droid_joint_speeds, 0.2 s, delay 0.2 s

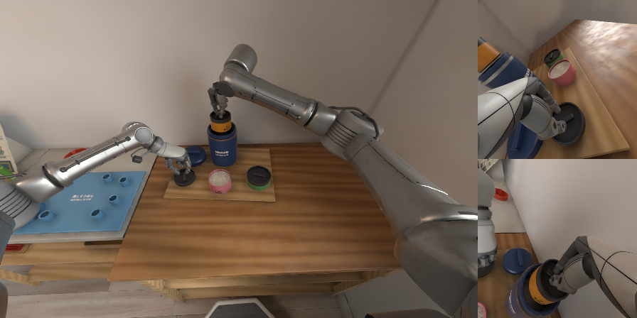R joints 75 27 -53 87 57 -74 32, 749 38 270, 2 0 -100, 81 59 1, 0, tips 17 40 134, 17 62 135, 7 49 68, -11 46 60. L joints 49 54 -50 97 94 -63 -42, 635 209 66, 0 0 -100, -11 99 0, 9, tips 16 -33 134, 16 -68 135, 7 -47 80, -11 -44 72. Torso joints 780. Base. Camera 139 -2 631, 70 -4 -71, -6 -100 0

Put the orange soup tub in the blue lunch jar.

[-0.25, -0.07, -0.11, -0.04, -0.25, 0.21, 0.00, 1.00, 0.000, 0.000, 0.000, 0.000, 0.000, 0.000, 0.000, 0.000, 0.000, 0.000, 0.000, 0.000, 0.00, 0.00, 0.00, 0.00, 0.00, 0.00, 0.00, 0.91, 0.000, 0.000, 0.000, 0.000, 0.000, 0.000, 0.000, 0.000, 0.000, 0.000, 0.000, 0.000, 0.000, 0.000, 0.000, 0.00]
